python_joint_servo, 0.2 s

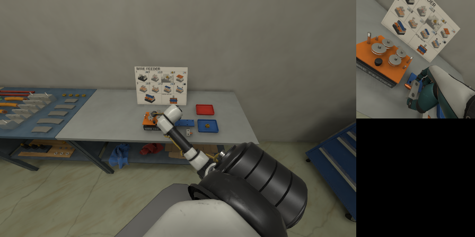R joints 7 16 109 -10 -89 44, 445 -376 83, 0 0 -100, 71 -70 0, 30, tips 15 17 124, 15 78 125, 6 45 63, -10 43 56, -22 42 51. Torso joints 432. Base. Head -43 47. Camera 51 -58 675, 50 -46 -73, -68 -74 0
arm.servo_j([0.122, 0.282, 1.894, -0.174, -1.548, 0.776])
arm.gripper.move(0.030)
arm.move_thumb(0.015, 0.017, 0.124)
arm.move_index(0.015, 0.078, 0.125)
arm.move_middle(0.006, 0.045, 0.063)
arm.move_ring(-0.010, 0.043, 0.056)
arm.move_little(-0.022, 0.042, 0.051)
torso.move(0.432)
base.move(0.000, 0.000, 0.000)
head.move(-0.744, 0.820)

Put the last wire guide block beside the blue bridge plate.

arm.servo_j([-0.077, 0.393, 1.934, -0.101, -1.418, 0.895])
arm.gripper.move(0.015)
arm.move_thumb(0.016, 0.038, 0.120)
arm.move_index(0.017, 0.059, 0.122)
arm.move_ring(-0.010, 0.042, 0.056)
